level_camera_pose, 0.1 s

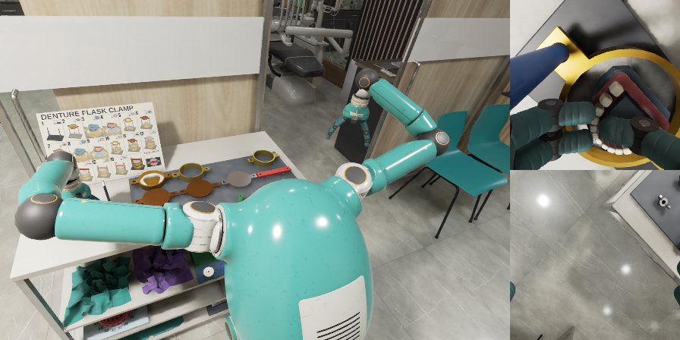R 404 548 943, 0 100 0, -95 0 32, 126, tips 0 -75 146, 12 74 147, -12 74 147. L -523 766 662, 2 100 -2, 62 0 79, 3, tips 0 12 129, 12 -8 130, -12 -9 130. Base. Camera 810, 5 61 79, 100 -8 0
R601637486500600500405500532126t500500500i500500500m500500500 L369692415502600498562500579003t500500500i500500500m500500500 B500500500

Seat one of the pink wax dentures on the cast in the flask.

L369692415502600498562500579005t500502500i500498500m500498500
